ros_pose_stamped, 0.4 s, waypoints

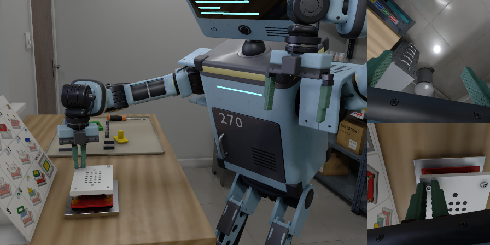R 536 -279 85, -1 0 -100, -93 37 1, 10. L 331 277 338, 0 0 -100, 0 100 0, 110. Base. Camera 994 616 491, -68 -68 -26, -72 70 5
right_pose: {position: {x: 0.5356, y: -0.2792, z: 0.0851}, orientation: {x: 0.559, y: -0.829, z: -0.003, w: 0.004}}
right_gripper: {position: 0.0096}
left_pose: {position: {x: 0.3315, y: 0.2771, z: 0.3376}, orientation: {x: 0.000, y: -1.000, z: 0.000, w: 0.001}}
left_gripper: {position: 0.1100}
base: {forward: 0.0000, left: 0.0000, turn_left: 0.000}

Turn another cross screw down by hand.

right_pose: {position: {x: 0.5358, y: -0.2795, z: 0.0855}, orientation: {x: 0.750, y: -0.661, z: -0.005, w: 0.004}}
right_gripper: {position: 0.0246}
left_pose: {position: {x: 0.3314, y: 0.2770, z: 0.3376}, orientation: {x: 0.000, y: -1.000, z: 0.000, w: 0.000}}
